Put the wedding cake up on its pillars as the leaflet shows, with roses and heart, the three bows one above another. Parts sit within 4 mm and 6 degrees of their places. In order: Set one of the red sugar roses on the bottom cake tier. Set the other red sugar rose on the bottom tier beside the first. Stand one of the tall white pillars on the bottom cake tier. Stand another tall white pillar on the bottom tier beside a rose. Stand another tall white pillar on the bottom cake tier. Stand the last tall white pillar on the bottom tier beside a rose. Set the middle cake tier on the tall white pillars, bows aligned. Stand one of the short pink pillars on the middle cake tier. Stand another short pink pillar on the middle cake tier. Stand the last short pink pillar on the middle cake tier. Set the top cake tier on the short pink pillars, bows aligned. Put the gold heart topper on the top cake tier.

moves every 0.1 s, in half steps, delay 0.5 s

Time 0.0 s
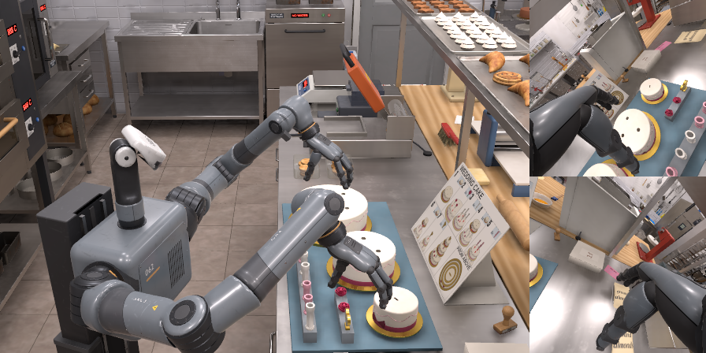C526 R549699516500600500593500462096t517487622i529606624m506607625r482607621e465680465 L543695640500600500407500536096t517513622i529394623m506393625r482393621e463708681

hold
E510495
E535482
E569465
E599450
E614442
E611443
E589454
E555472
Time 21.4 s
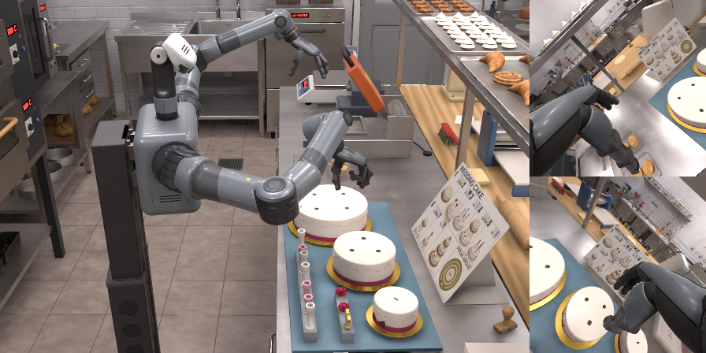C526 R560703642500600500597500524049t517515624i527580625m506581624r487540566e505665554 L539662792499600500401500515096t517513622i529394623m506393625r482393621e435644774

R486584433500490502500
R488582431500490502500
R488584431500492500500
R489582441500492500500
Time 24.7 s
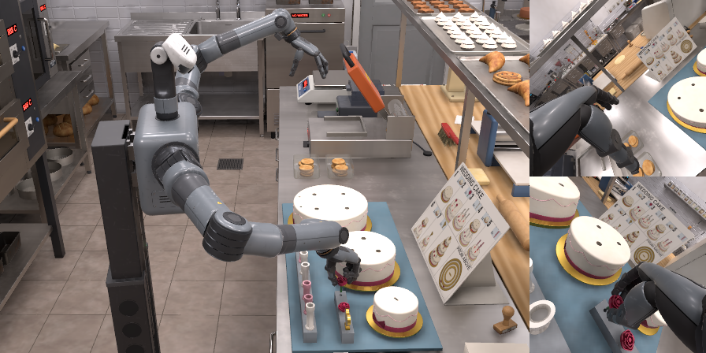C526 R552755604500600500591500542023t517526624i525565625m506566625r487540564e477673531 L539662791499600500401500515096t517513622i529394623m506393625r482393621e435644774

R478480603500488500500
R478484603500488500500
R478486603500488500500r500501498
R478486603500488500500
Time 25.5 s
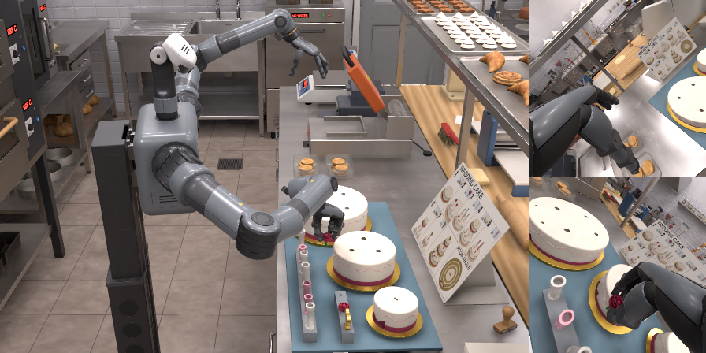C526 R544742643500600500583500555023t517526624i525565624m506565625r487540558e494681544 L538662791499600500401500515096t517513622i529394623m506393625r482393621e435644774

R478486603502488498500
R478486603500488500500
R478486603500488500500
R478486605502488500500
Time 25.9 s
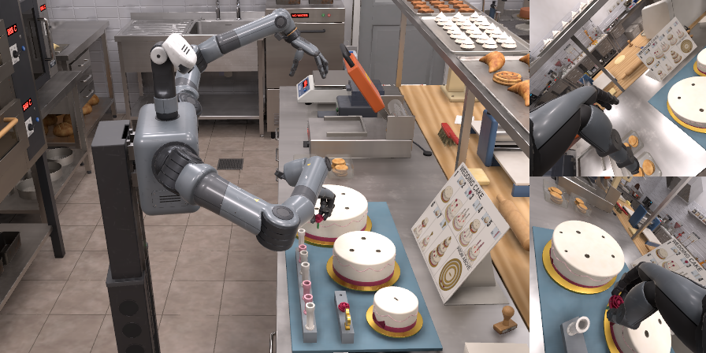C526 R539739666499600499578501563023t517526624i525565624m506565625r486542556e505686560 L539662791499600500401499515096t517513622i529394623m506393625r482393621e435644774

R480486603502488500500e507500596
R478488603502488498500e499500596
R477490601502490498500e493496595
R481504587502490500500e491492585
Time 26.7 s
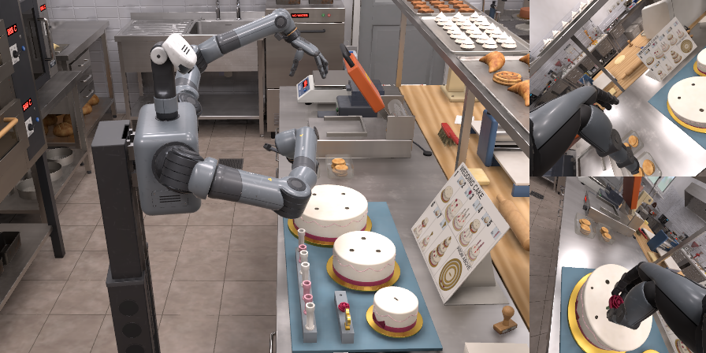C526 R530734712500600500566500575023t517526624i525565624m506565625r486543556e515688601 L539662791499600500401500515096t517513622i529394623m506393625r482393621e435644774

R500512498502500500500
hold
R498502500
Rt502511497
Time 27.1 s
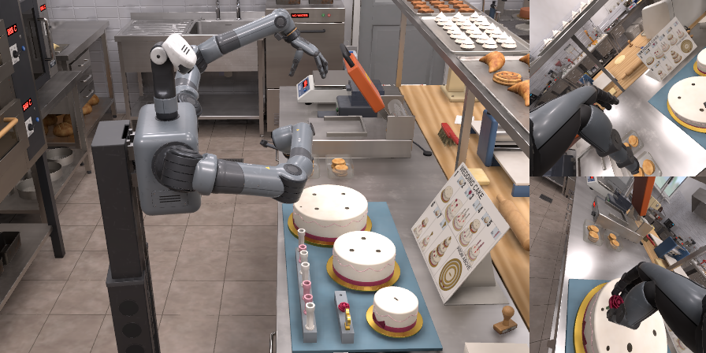C526 R528738724500600499562501578023t517526624i525565624m506565625r486543556e513685615 L538662792500600500401500515096t517513622i529394623m506393625r482393621e435644774

R500502500
hold
hold
hold
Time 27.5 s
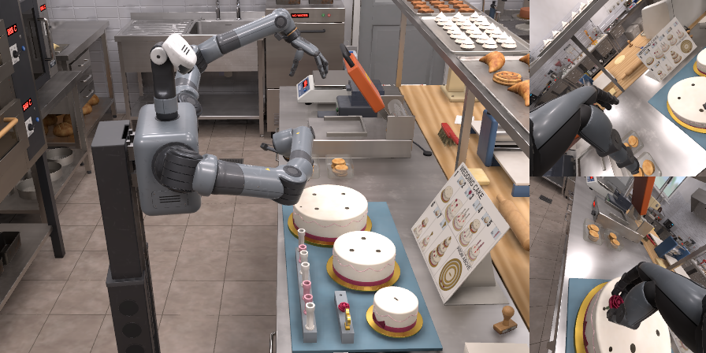C526 R528740724500600500562500578023t517526624i525565624m506565625r486543556e513686615 L539662791499600500401500515096t517513622i529394623m506393625r482393621e435644774

hold
R500506502
R500512502
R500514502
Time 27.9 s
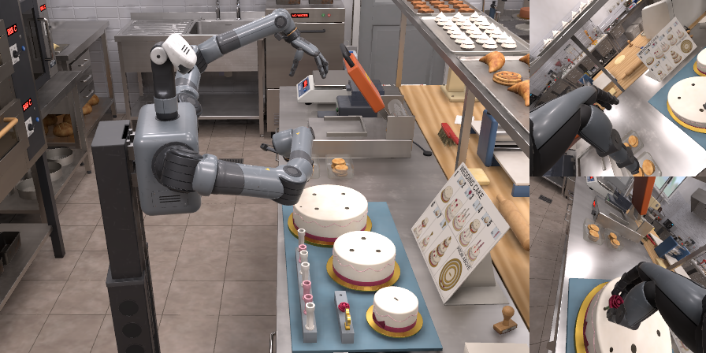C526 R528740724500600500562500578023t517526623i525565624m506565625r486543556e513686615 L539662791499600500401500515096t517513622i529394623m506393625r482393621e435644774

R504512500
R506510500
R506510500
R500514500
R498520500
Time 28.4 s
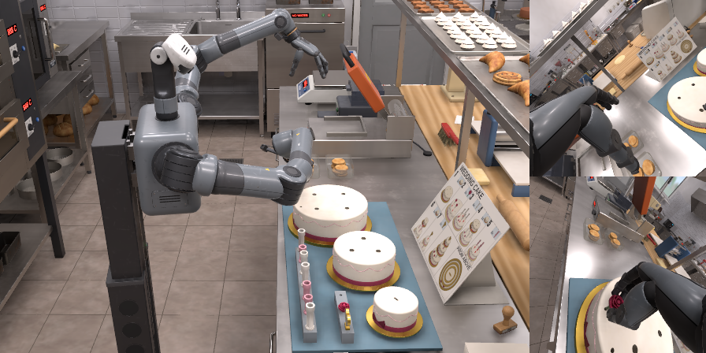C526 R528742724500600500562500578023t517526623i525565624m506565625r486543556e513687616 L538662791499600500401500515096t517513622i529394623m506393625r482393621e435644774

R498524500
R500526500
R500518500
hold
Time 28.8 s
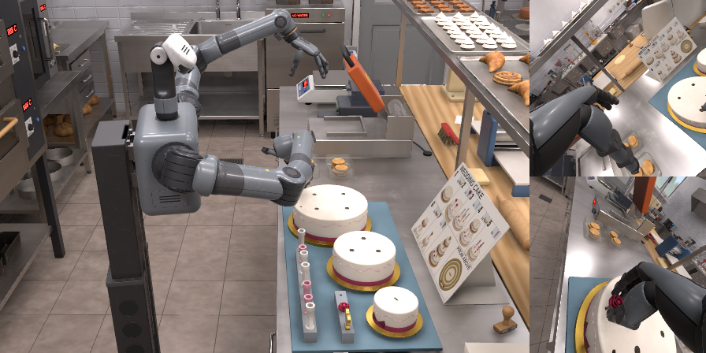C526 R529744725500600500562500578023t517526623i525565624m506565625r486543556e512688616 L538662791499600500401500515096t517513622i529394623m506393625r482393621e435644774

hold
hold
Rt501505499i500497499m500497499
R500496498t499500500i500499500m500499500
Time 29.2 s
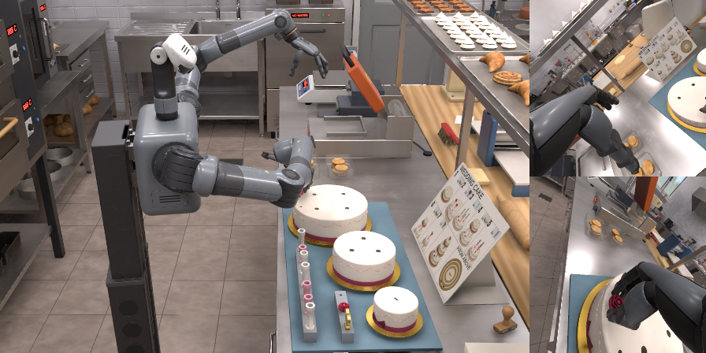C526 R529748725500600500562500578023t517526623i525565624m506565625r486543556e511690616 L538662791499600500401500515096t517513622i529394623m506393625r482393621e435644774

R500492498t500499500i500501500m500501500
R500488500t500499500i500502500m500502500
R498472500t500499500i500503500m500503500
R498456496t500498500i500503500m500503500
R503446478500502500500t500492500i501509500m500509500r500498504
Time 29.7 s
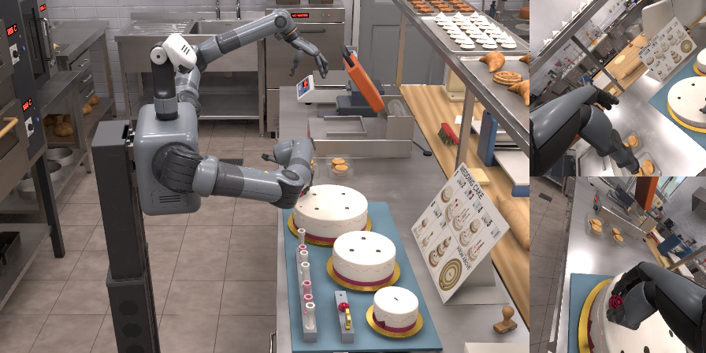C526 R529750725500600500562500578023t518525623i525565624m506566625r486543556e511690617 L538662791499600500401500515096t517513622i529394623m506393625r482393621e435644774

R510450453500506500500t500490500i501511500m500511500r500497506e515486453
R514474423500510500500t500492500r500498507e514500429
R517498401500514500500r500499506
R518510393500514500500i500502500r500500505
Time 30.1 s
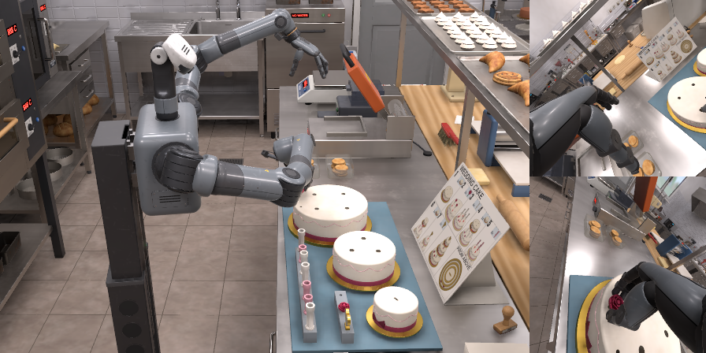C526 R529745725500600500562500578028t517523624i525567624m506568625r486543556e512689616 L539662791499600500401500515096t517513622i529394623m506393625r482393621e435644774

R518512393498514502500
R518512393498516502500
R518512393498516500500e485502405
R518512393498514500500
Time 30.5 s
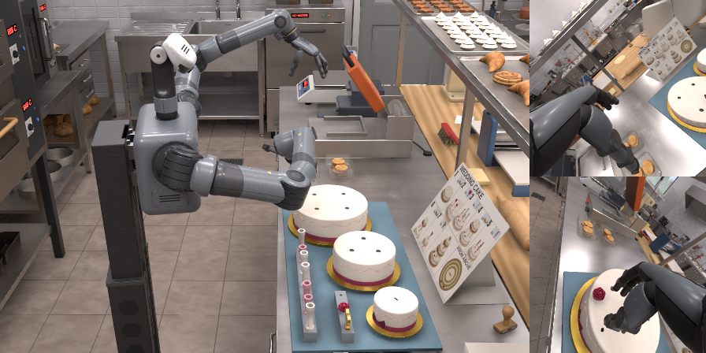C526 R531738713501600500567499575047t517515624i526578624m506579625r487540562e515686607 L538662792499600500401500515096t517513622i529394623m506393625r482393621e435644774

R520512393500514502500
R520510395500516502500
R518510395498516500500
R518510395498514500500
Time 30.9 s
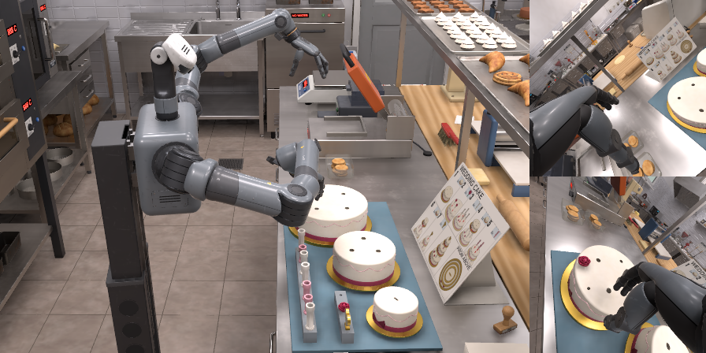C526 R534739692500600500574500568049t517514624i526579624m506579625r487540566e515685586 L539662791499600500401500515096t517513622i529394623m506393625r482393621e435644774

R518512395500514500500
R518512395500516502500
R518510395498516502500
R520510395498514500500
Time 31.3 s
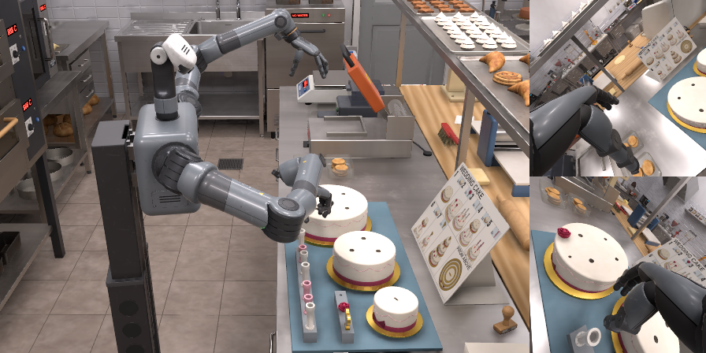C526 R539742666500600501582500558049t517514624i526579624m506579625r487540566e509684565 L539662791500600500401500515096t517513622i529394623m506393625r482393621e435644774

R520510395500514500500
R520510395500516500500
R518510395500516500500
R518512395500514500500
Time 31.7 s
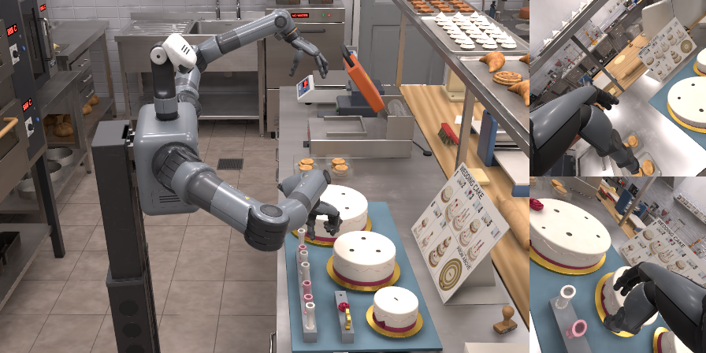C526 R542744643500600500588500548049t517514624i526579624m506579625r487540566e499679548 L538662791500600500401500515096t517513622i529394623m506393625r482393621e435644774

R518512395500514500500
R520512395500516500500
R519512399500514500500
R515524413498512500500
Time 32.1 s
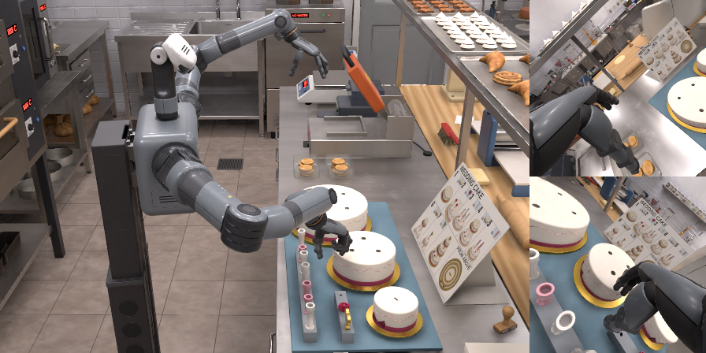C526 R546746620500600500592500538049t517514624i526579624m506579625r487540566e486671536 L539662791499600500401500515096t517513622i529394623m506393625r482393621e435644774

R512536433498510500500
R508538464
R503532488
R502520500
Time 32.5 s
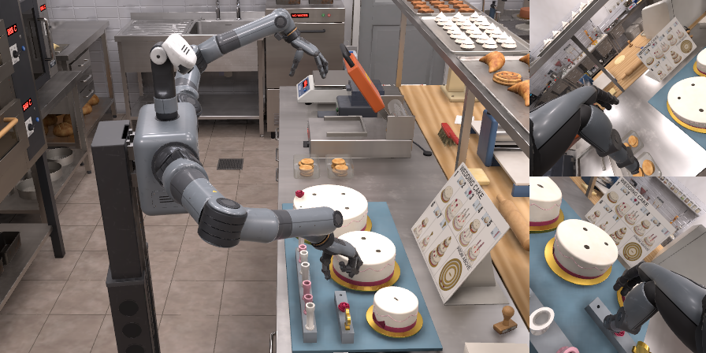C526 R550749597500600500596500527049t517514624i526579624m506579625r487540566e475664529 L538662791500600500401500515096t517513622i529394623m506393625r482393621e435644774

R500510500
hold
hold
hold
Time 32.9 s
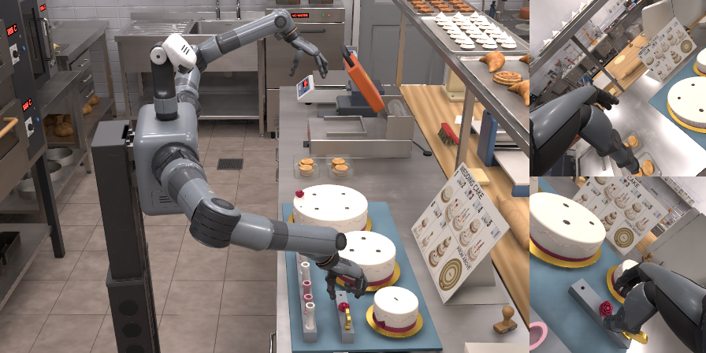C526 R552756585500600500597500522049t517514624i526579624m506579625r487540566e471663528 L538662791500600500401500515096t517513622i529394623m506393625r482393621e435644774

hold
R498514502t500504500i500497500m500497500
R498526502t500506500i500495500m500495500
R498532500m500495500
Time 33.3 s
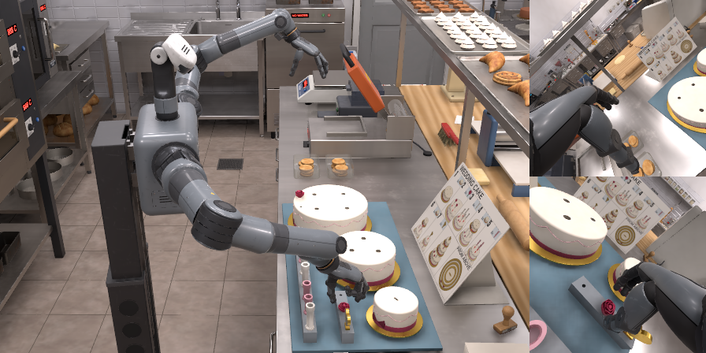C526 R552758585500600500597500522049t517514624i526579624m506579625r487540566e472665528 L538662791499600500401500515096t517513622i529394623m506393625r482393621e435644774

R498528500t500505500i500495500m500495500
R500518498t500504500i500495500m500495500
R500506500t500504500m500495500
Rt500504500i500496500m500495500
Rt500504500i500496500m500495500
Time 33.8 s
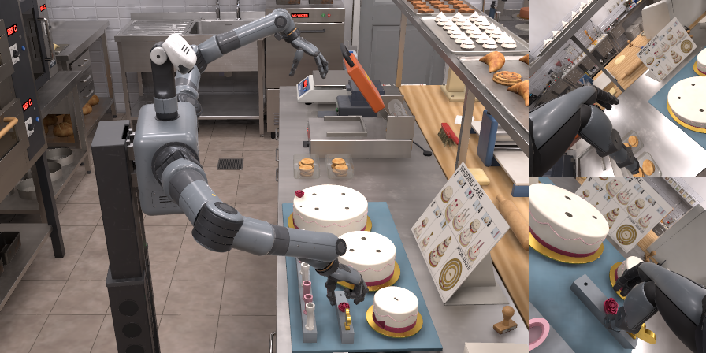C526 R552761585500600499597500522044t517516624i526577625m506577625r487540566e473666528 L538662791499600500401500515096t517513622i529394623m506393625r482393621e435644774

R500500500t500504500i500496500m500495500
Rt500504500i500496500m500495500
R500496500t499500500i500496500m500499500
R498476500i500495500
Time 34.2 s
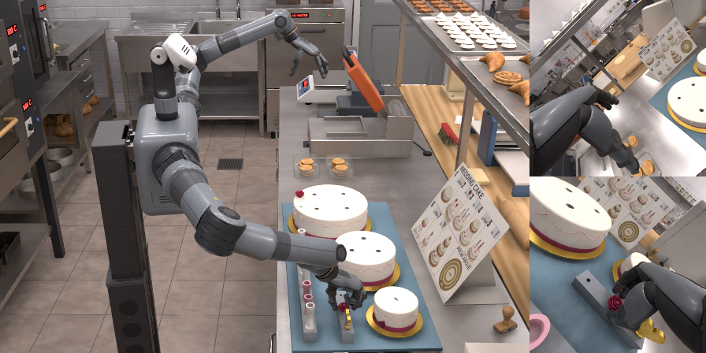C526 R552765585500600500597500522033t517521624i526571625m506571625r487540566e474669529 L539662791499600500401500515096t517513622i529394623m506393625r482393621e435644774

R498454500t500502499i500499500m500498499
R498438506t501507499m500496499
R497432518502498500500t501511498i500499499m500495498r500500497
R490442547500494502500i500497499
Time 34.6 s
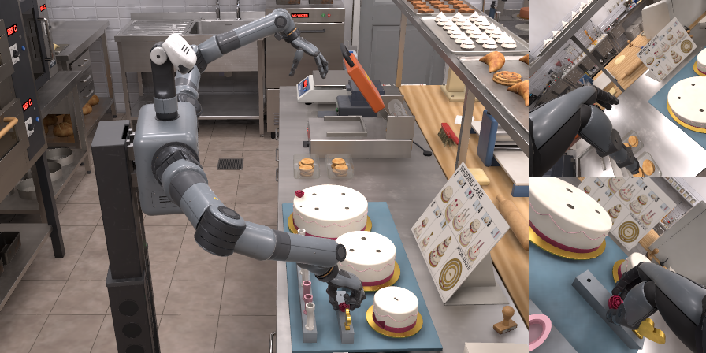C526 R552765585500600499597500522025t517525624i525567625m506566625r487540566e474669529 L538662791499600500401500515096t517513622i529394623m506393625r482393621e435644774

R484460577500488502500m500495498
R483474597500486500500i500496499m500494498r500500497
R481482601500484500500
R480486603500484500500t501509498r500500497
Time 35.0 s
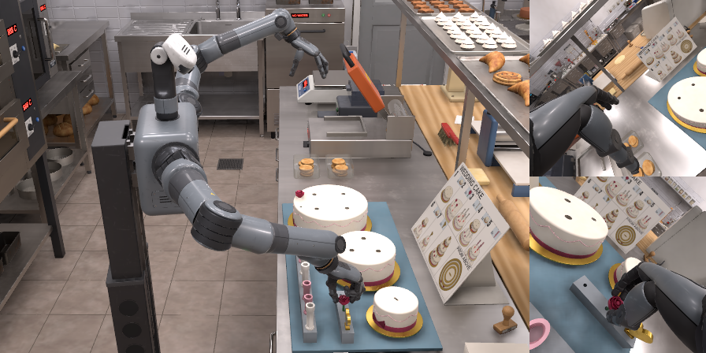C526 R552758585500600499597500522025t516524624i525565625m506566625r487540566e472664528 L539662791499600500401499515096t517513622i529394623m506393625r482393621e435644774

R478486605500484500500t501510498r500500497
R478486603500486500500i500496499
R480484603500484500500m500494498r500501497
R480484603500484500500
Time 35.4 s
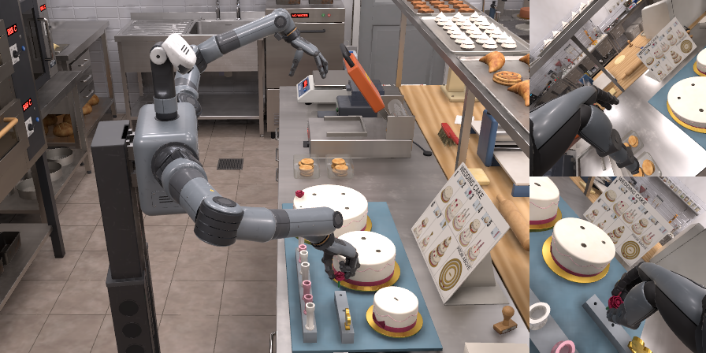C526 R549747600500600500596500529023t517526624i525565625m506566625r487540563e475663529 L538662791500600500401500515096t517513622i529394623m506393625r482393621e435644774

R480486605500484500500t501511498i500495499e561526557
R480486603502486500500r500501499
R480486603502486500500
R478486603500484500500t501511497m500493498r500501499
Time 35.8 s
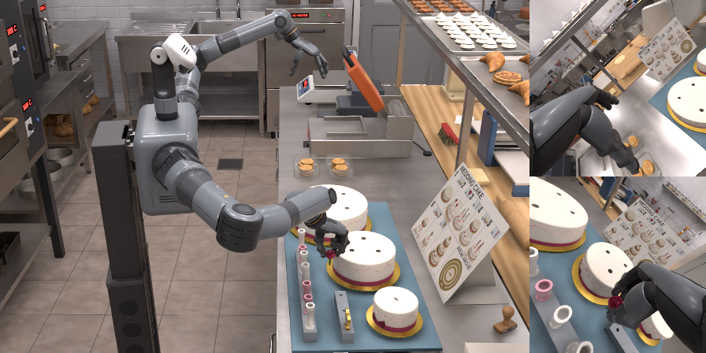C526 R545744623500600500592500540023t517526624i525565624m506565625r487540559e486671535 L538662791499600500401500515096t517513622i529394623m506393625r482393621e435644774

R478486603500484498500
R480484603500484498500
R480484603500484500500
R480484603502484500500
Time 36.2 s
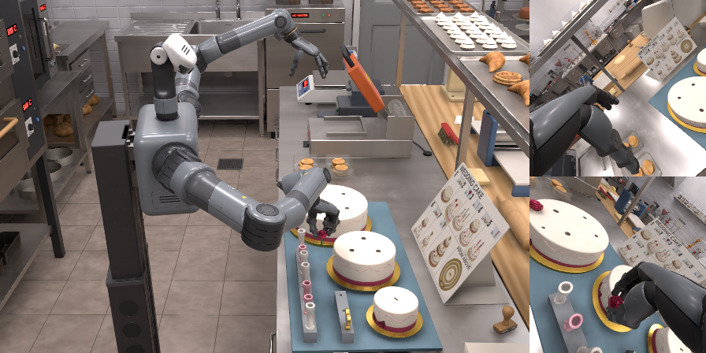C526 R541741646500600500586500550023t517526624i525565625m506565625r487542557e498678547 L539662791499600500401499515096t517513622i529394623m506393625r482393621e435644774

R480486603502486500500
R480486603502486500500e519508593
R479488599500484500500e511510592
R481502587500486498500e504508580
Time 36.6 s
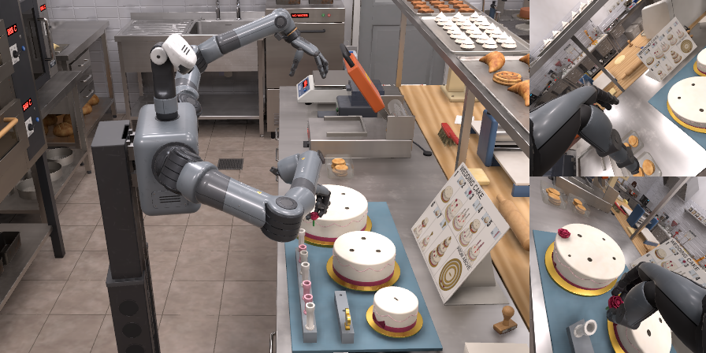C526 R536738668500600500580500560023t517526623i525565625m506565625r486542556e509682564 L538662791499600500401500515096t517513622i529394623m506393625r482393621e435644774

R486516569502490498500
R492524538
R497522512502498500500
R500516498
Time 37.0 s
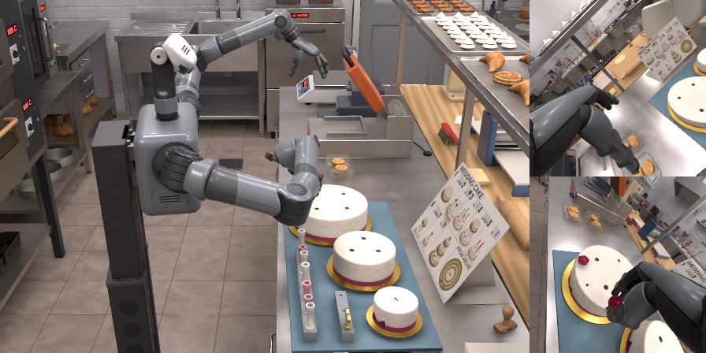C526 R532735691500600500572501569023t517526623i525565625m506565625r486542556e516683584 L539662791499600500401499515096t517513622i529394623m506393625r482393621e435644774

R500510496
R500506498
R500504502
hold
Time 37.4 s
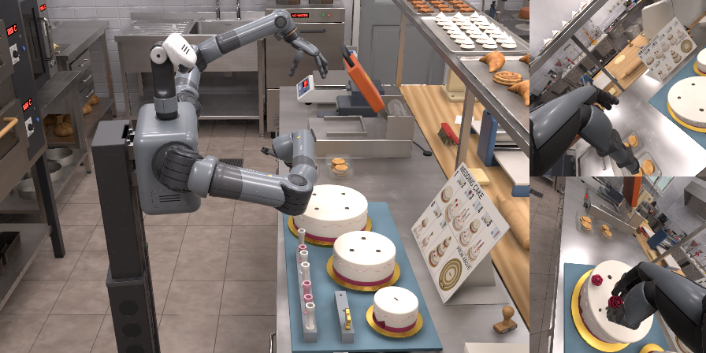C526 R529737706500600499567501574023t517526623i525565625m506565625r486542556e516685598 L538662792499600500401499515096t517513622i529394623m506393625r482393621e435644774

hold
hold
hold
hold
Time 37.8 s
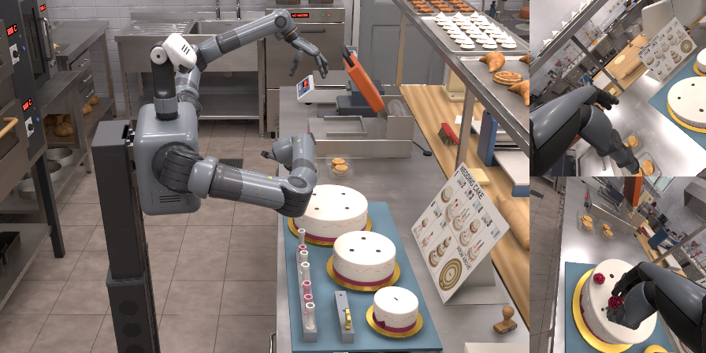C526 R529740706500600500567500575023t517526623i525565625m506565625r486542556e516686598 L539662791499600500401499515096t517513622i529394623m506393625r482393621e435644774

R494508498
R492516500
R496516500
R502510500
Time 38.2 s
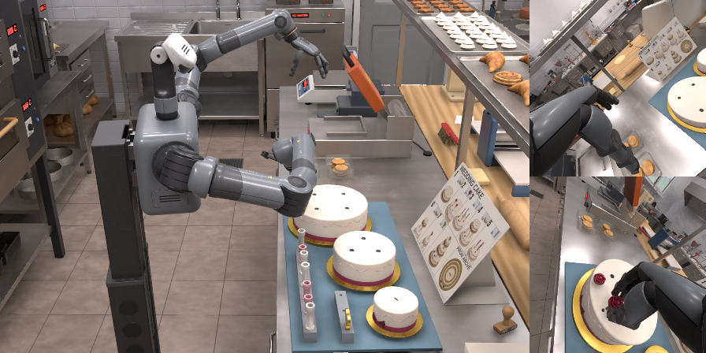C526 R529740707500600500567500575023t517526623i525565625m506565625r486542556e516686599 L539662792499600500401500515096t517513622i529394623m506393625r482393621e435644774

R506508500
R506510502
R502514502
R498518500
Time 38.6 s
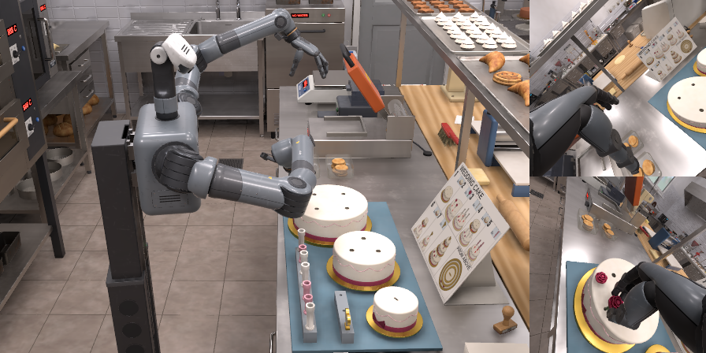C526 R528742706500600500567500575023t517526623i525565625m506565625r486542556e515687598 L538662791499600500401500515096t517513622i529394623m506393625r482393621e435644774

R498524498
R498526498
R500518498
hold
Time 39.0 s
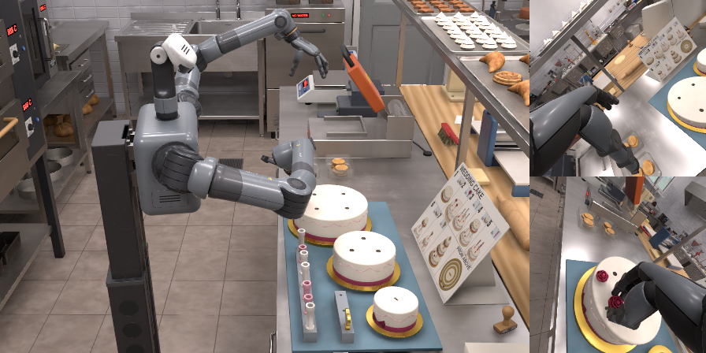C526 R529744707500600500567500574023t517526623i525565625m506565625r486542556e515688599 L539662791499600500401500515096t517513622i529394623m506393625r482393621e435644774

R500502500
hold
hold
R500500500t500508499i500496499m500495499
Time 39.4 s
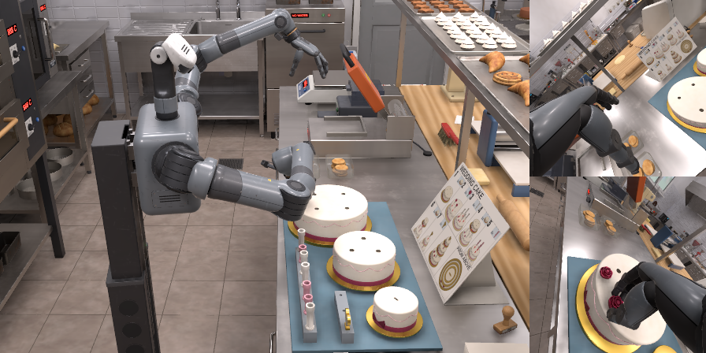C526 R529749707500600500567500575023t517526623i525565625m506565625r486542556e514690599 L538662791499600500401500515096t517513622i529394623m506393625r482393621e435644774

R500498500t500503500i500499500m500498500
R500494500t500499500i500501500m500501500
R500490500t500499500i500502500
R500474500t500498500i500502500m500502500
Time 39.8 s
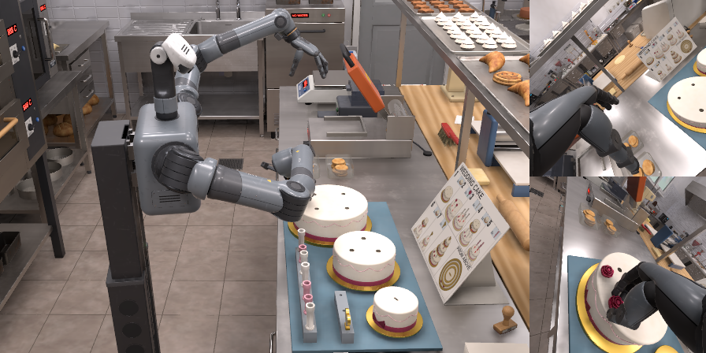C526 R529750707500600500567500575023t517526623i525565625m506565625r486542556e514690599 L538662791500600500401500515096t517513622i529394623m506393625r482393621e435644774

R500458496t500498500i500503500m500502500e506486492
R499446482500502500500t500495499i501506500m500508499r500499502e507482482
R498444462500504500500t500491500i501511500m500512499r500499505e508476464
R498462432500508500500t500493500r500499505e503482438
R497486406500512500500m500505500r500499505e493494416
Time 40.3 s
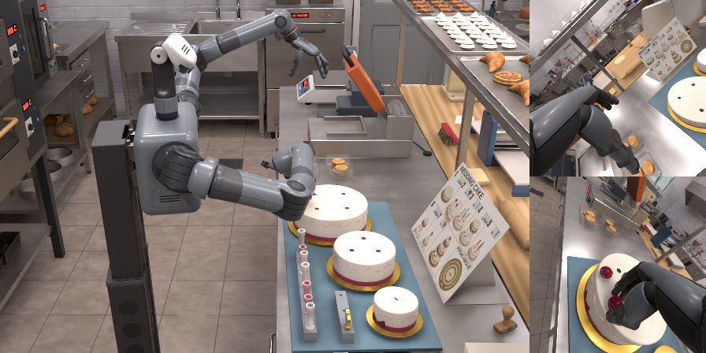C526 R529748707500600500567500575026t517524624i525566625m506567625r486542556e514689599 L539662792499600500401500515096t517513622i529394623m506393625r482393621e435644774

R496498394500514500500r500499505
R496502392498514502500r500499505
R496502394498514502500
R496504398498512502500
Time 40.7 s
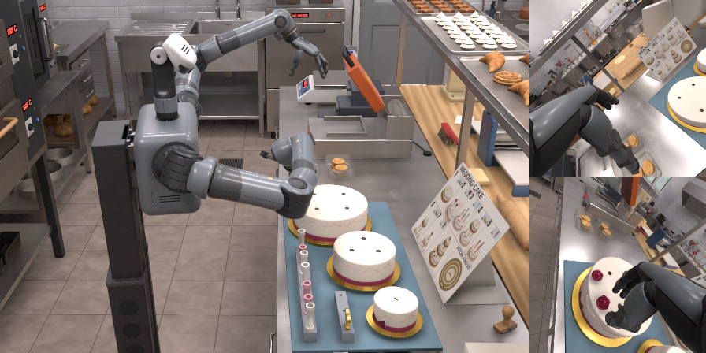C526 R529737701501600500568499573041t517518624i526575625m506576625r487541559e516685595 L538662792500600500401500515096t517513622i529394623m506393625r482393621e435644774

R497518414498510500500
R499532436500508500500
R498538464
R499534486
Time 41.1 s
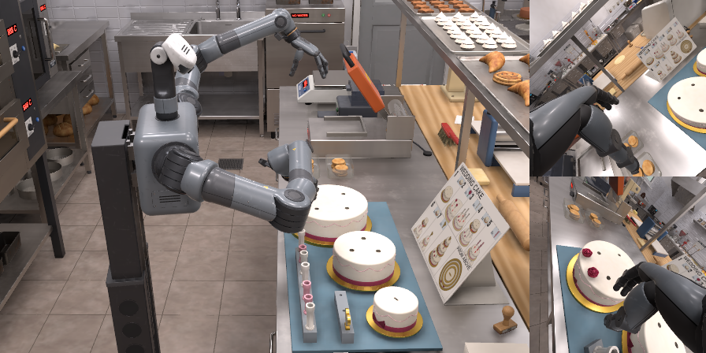C526 R528736679500600500575500566047t517515624i526578625m506578625r487540566e513683575 L539662791499600500401500515096t517513622i529394623m506393625r482393621e435644774

R502520498498502500500
R500508502
hold
hold
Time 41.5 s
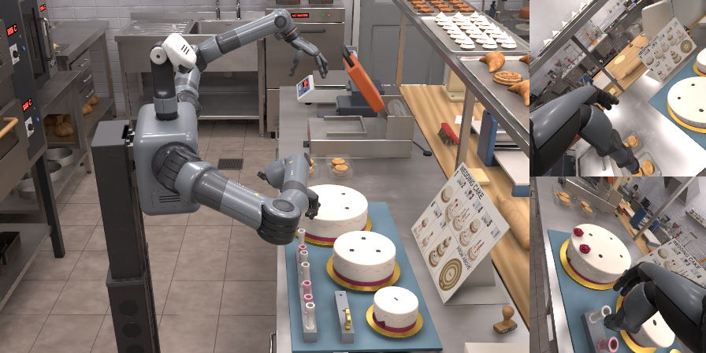C526 R527741662500600501580499560047t517515624i526578625m506578625r487540566e506681559 L538662791500600500401500515096t517513622i529394623m506393625r482393621e435644774

hold
hold
R500514500t500503500i500497500m500497500
R500526502t500505500i500495500m500495500
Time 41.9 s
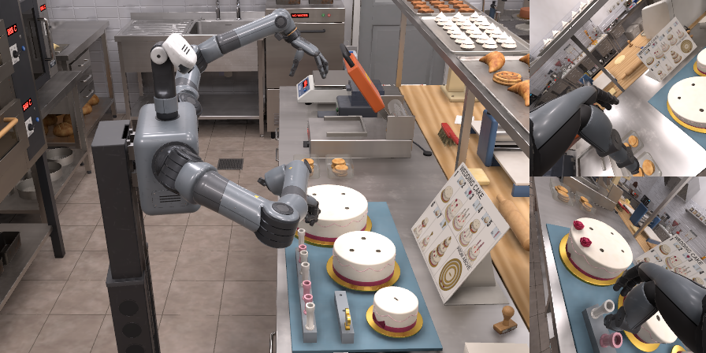C526 R527745661500600500580500560047t517515624i526578625m506578625r487540566e505683557 L539662792499600500401500515096t517513622i529394623m506393625r482393621e435644774

R500532500t500505500m500495500
R500528498t500505500i500495500m500495500
R500518498t500504500i500495500m500495500
R498506500t500504500i499495500m500495500
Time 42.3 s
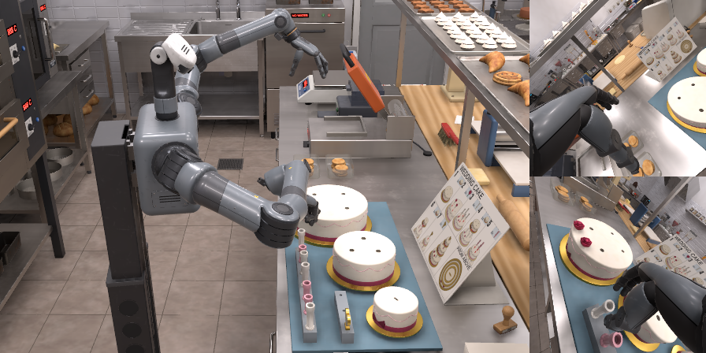C526 R527745661500600500580500560047t517515624i526578625m506578625r487540566e505683558 L538662791500600500401500515096t517513622i529394623m506393625r482393621e435644774

Rt500504500i499495500m500495500
Rt500505500i499495500m500495500
R500500500t500505500i499494500m500495500
Rt500505500i499494500m500495500
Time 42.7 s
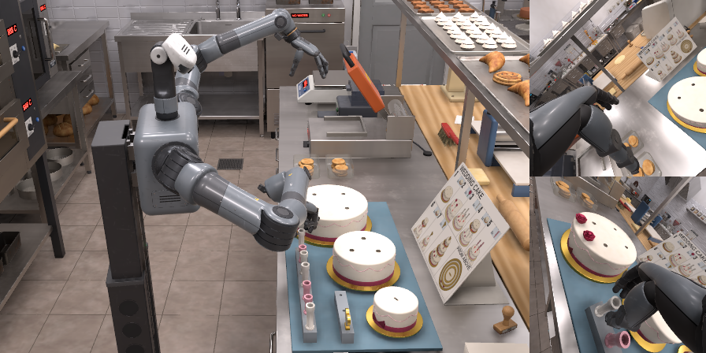C526 R527751661500600500580500560035t517520624i526573625m506572625r487540566e505686558 L538662791499600500401500515096t517513622i529394623m506393625r482393621e435644774

Rt500505500i499494500m500495500
Rt500505500i499494500m500495500
R500494500t500502500i500498500m500499500
R500474500t501507498i500497499m500498499e500494496
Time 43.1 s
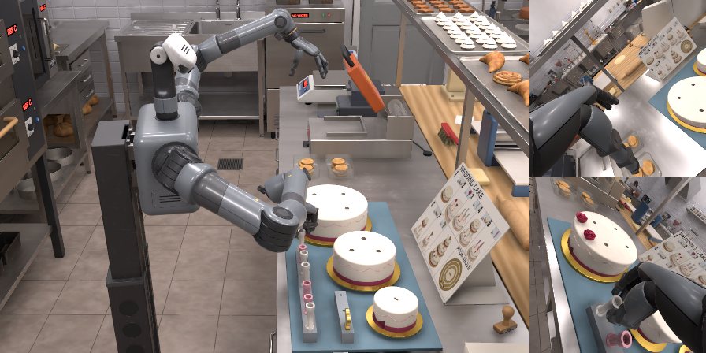C526 R527752661500600500580500560025t517525624i525566625m506566625r487540566e504686558 L538662791499600500401500515096t517513622i529394623m506393625r482393621e435644774

R500454500t501512497i500495498m500496498r500500497
R500440500t501515495i499493497m500494497
R504432506r500500497
R515432523500498500500t502515496i499491497m500493497r500500497
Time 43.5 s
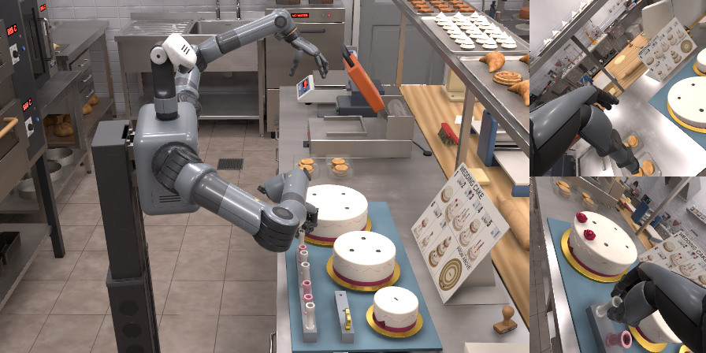C526 R527751661500600500580500560017t517528624i525561626m506562625r487540566e504686558 L538662791499600500401500515096t517513622i529394623m506393625r482393621e435644774

R526436545t502514496r500500497
R538446566500496502500t502512497i499492498
R548456579500496500500t502510497i499494498m500495498r500500497
R553466583500496500500
